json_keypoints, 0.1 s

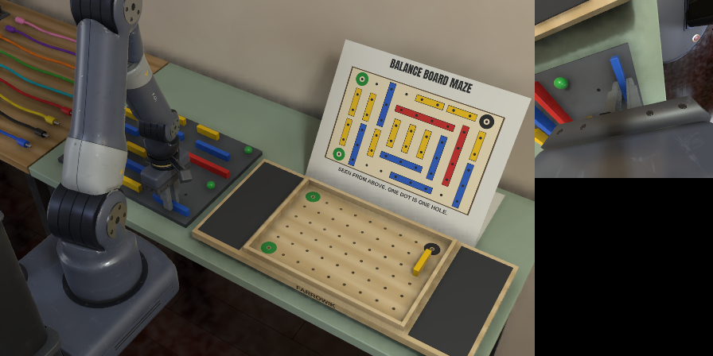R 324 64 31, -1 0 -100, -100 1 1, 11. Base. Camera -458 -754 1130, 60 42 -68, 56 -83 -2
{"arm": {"points": [325.3, 64.8, 151.2, 339.6, 64.3, 31.0, 308.7, 64.6, 31.3]}, "base": [0.0, 0.0, 0.000]}

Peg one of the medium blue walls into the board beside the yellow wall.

{"arm": {"points": [325.5, 64.3, 156.3, 334.5, 63.9, 36.2, 314.5, 64.1, 36.4]}, "base": [-0.2, -0.1, 0.000]}
